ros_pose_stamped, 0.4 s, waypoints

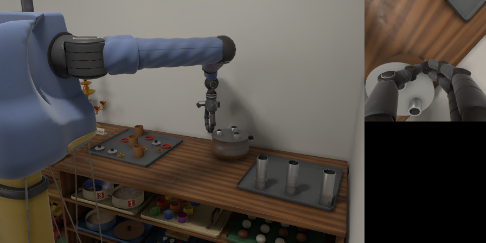R 923 -343 135, 2 1 -100, 82 57 2, 12, tips 0 -18 175, 15 16 177, -15 17 177. Base. Camera -838 -1066 823, 84 43 -32, 46 -89 -1
pose: {position: {x: 0.9230, y: -0.3427, z: 0.1354}, orientation: {x: 0.466, y: 0.885, z: 0.007, w: 0.009}}
gripper: {position: 0.0121}
thumb: {thumb_x: 0.0000, thumb_y: -0.0180, thumb_z: 0.1752}
index: {index_x: 0.0152, index_y: 0.0163, index_z: 0.1770}
middle: {middle_x: -0.0152, middle_y: 0.0169, middle_z: 0.1775}
base: {forward: 0.0000, left: 0.0000, turn_left: 0.000}

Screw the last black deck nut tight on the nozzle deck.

pose: {position: {x: 0.9230, y: -0.3417, z: 0.1356}, orientation: {x: 0.582, y: 0.813, z: 0.008, w: 0.008}}
gripper: {position: 0.0000}
thumb: {thumb_x: 0.0000, thumb_y: 0.0090, thumb_z: 0.1620}
index: {index_x: 0.0152, index_y: -0.0043, index_z: 0.1684}
middle: {middle_x: -0.0152, middle_y: -0.0054, middle_z: 0.1678}
base: {forward: 0.0004, left: 0.0004, turn_left: 0.000}
